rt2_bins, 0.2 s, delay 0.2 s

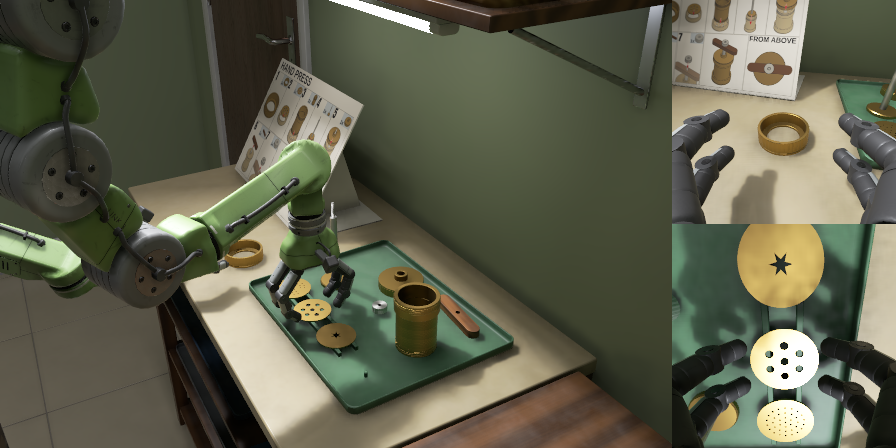R 425 -199 23, 0 0 -100, -93 36 0, 60, tips 18 -38 139, 18 38 139, -18 38 139, -18 -38 139. L 410 52 62, 96 -18 -20, -18 -98 0, 95, tips 18 55 146, 18 -56 147, -18 -55 147, -18 55 147. Base. Camera -255 -856 683, 66 58 -47, 65 -76 -3

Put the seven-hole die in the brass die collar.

0 128 128 126 128 128 128 133 128 128 128 128 128 128 128 128 128 128 128 128 128 128 128 128 128 128 63 128 128 128 128 128 128 128 128 128 128 128 128 128 128 128
